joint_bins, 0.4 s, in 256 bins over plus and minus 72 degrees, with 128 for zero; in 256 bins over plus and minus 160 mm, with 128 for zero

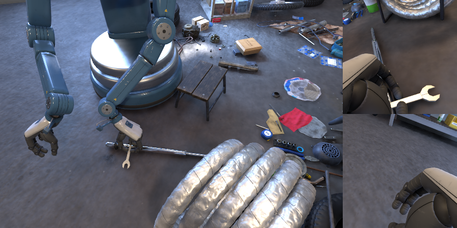R joints 8 21 -23 85 -15 -94 127, 630 -419 183, 25 -5 -97, -21 -98 0, 28, tips 22 41 177, 34 92 178, 9 91 178, -14 57 93, -31 56 85. L joints 28 -8 -79 42 -3 -74 155, 594 -78 23, 25 -19 -95, -29 -95 12, 1, tips 26 -48 154, 26 -77 158, 10 -64 89, -14 -61 79, -31 -60 72. Torso joints 23. Camera 1190 78 1002, -64 8 -77, 15 99 -3

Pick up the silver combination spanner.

128 128 128 128 128 128 128 53 128 128 128 128 128 128 128 128 128 128 128 128 128 128 128 128 128 128 128 128 128 128 27 127 137 130 127 119 127 128 129 134 128 129 130 127 128 131 128
